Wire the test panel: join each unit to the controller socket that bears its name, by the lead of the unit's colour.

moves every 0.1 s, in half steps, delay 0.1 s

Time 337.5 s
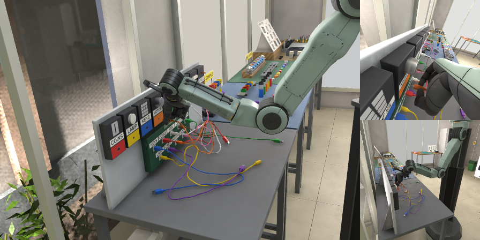C521 R478622561467593518548500588000t520541629i525566631m508554575r487552566e565600503

Rm500500499
Rm500499500r500500501
hold
R498500501500504503500
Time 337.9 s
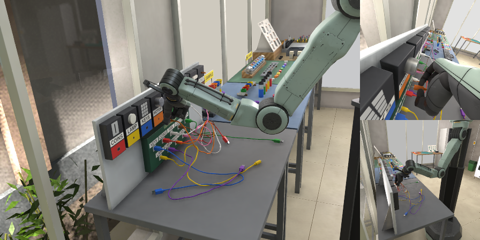C521 R478622561467592518548500588001t519540629i525566631m508554575r487552567e565600503

R497498503502508506500
R493498504505512509500
R488500505505516509500
R487500506502512506500
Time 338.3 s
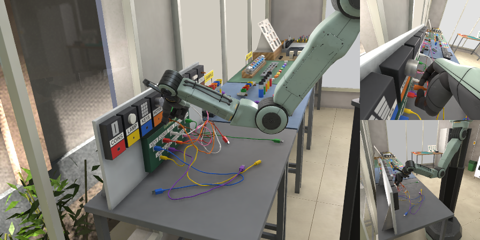C521 R477621562463590523554501584001t519540629i525566631m508554575r486552567e564599503

R487500506
R488500505501502502500
R491498505
R494498502
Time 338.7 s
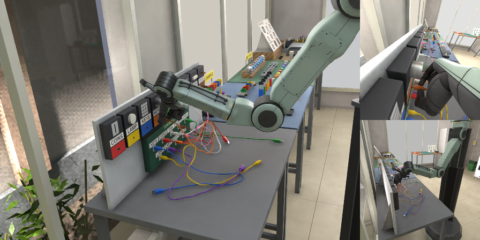C521 R474622564462589525558501582000t518540629i525566631m508554575r486552567e561597503

R494500502t502512495i503487492m500500501
Rt502514494i503485490
Rt503516492i504483488
Rt504517491i504481486
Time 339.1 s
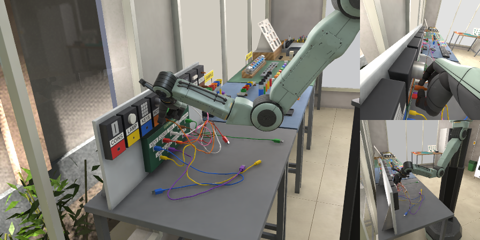C521 R473622564462589525558501582000t517541628i525566631m508554576r486552567e561597504

Rt505519490i504480485
Rt505521489i504478483
R497498500499498498500t506523488i505476482
R493496501
R488494502499496498500i505476481
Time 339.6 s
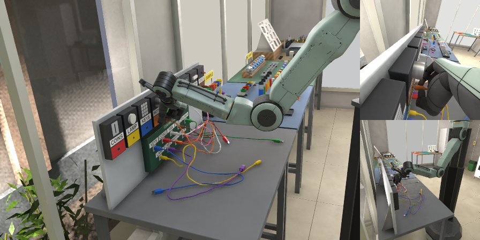C521 R473622564463589525557501582000t516542628i525566631m508554576r486552567e560597504

R483494501499494498500
R478496502499494498500
R476496502499496498500
R474496500
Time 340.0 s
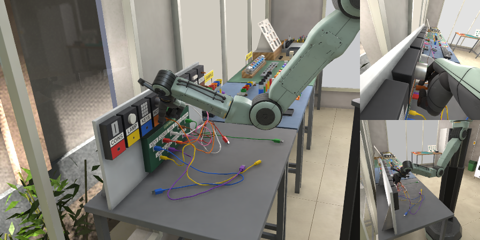C521 R473621565463590523555501583000t513543627i525566631m508554576r486552567e559596504

R476496499t509520490
R479496497500496500500t513522488i505477484
R480498498
hold
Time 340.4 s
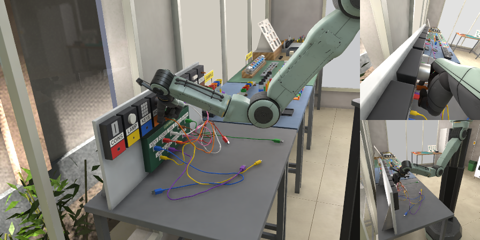C521 R471621565464591522555501584000t512544627i525567631m508554576r486552567e558595505

hold
R483498498t512520489i505478485
R485498497t512516492i504482488m500500499
R492498496t511512494i503485491
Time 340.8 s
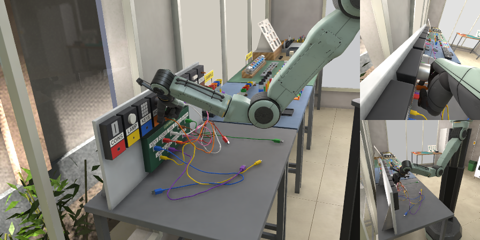C521 R471621565464590522554502584000t513544627i525567631m508554576r486552567e558595505

R497498497t511509496i503488493
R499500498t509508496i502489494
R499500498t507508496i501491494
R499498498t505507497i500492495m500500501
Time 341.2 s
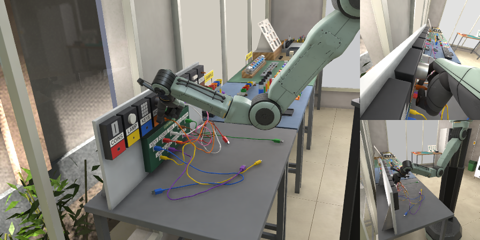C521 R472621564463590522554502584000t518542628i525567631m508554575r486552567e559596504

Rt504507497
Ri500493496
Rt503506497
Rt502505498i500495497
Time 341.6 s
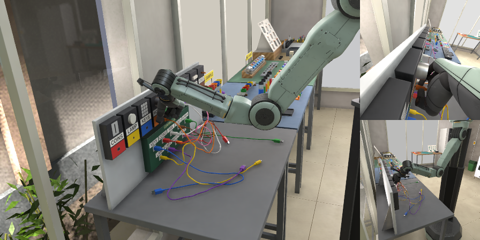C521 R472621564463590522554501584000t518541628i525567631m508554576r486552567e559596504

Rt501502499i501498499
Rt500500501i501500500
Rt500499500i501501500
hold
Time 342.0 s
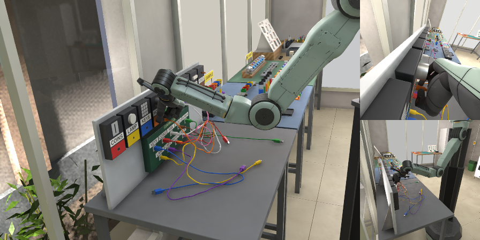C521 R472621564463590522554501584001t518540629i525568631m508554576r486552567e559596504

Rt500499500i500501500
Rt500497500i500503500
Rt501496500i499506500m500499504r500498504
Rt503498500i499505499m500499507r500497507
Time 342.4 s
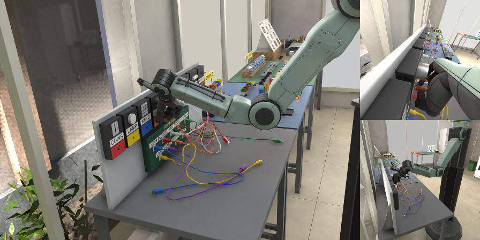C521 R472621564463590522554501584005t518538628i525570631m508554576r487552567e559596504

Rt503500500m500500507r500497508
Rt503502500m500500507r500499507
R506500498i499500500m500499506r500500505
R512502495m500499505r500500503
